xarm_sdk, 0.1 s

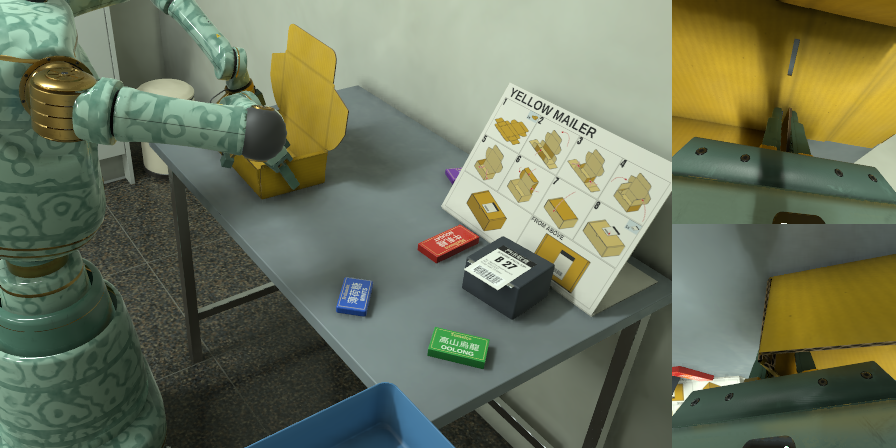R 540 -115 31, 50 -6 -87, -7 99 -11, 24. L 565 135 17, 29 -1 -96, 0 100 -1, 9. Base. Camera -32 -1387 864, 40 73 -56, 89 -46 3
right.set_servo_cartesian([540.4, -115.4, 31.3, -172.9, 29.2, -172.7])
right.set_gripper_position(182)
left.set_servo_cartesian([565.4, 135.4, 17.3, -179.3, 16.7, -179.9])
left.set_gripper_position(68)
base.move(0.0, 0.0, 0.0)

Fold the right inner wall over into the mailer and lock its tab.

right.set_servo_cartesian([542.6, -120.5, 21.7, -170.9, 29.4, -172.1])
right.set_gripper_position(180)
left.set_servo_cartesian([564.7, 137.2, 8.9, -179.5, 16.1, -180.1])
left.set_gripper_position(133)
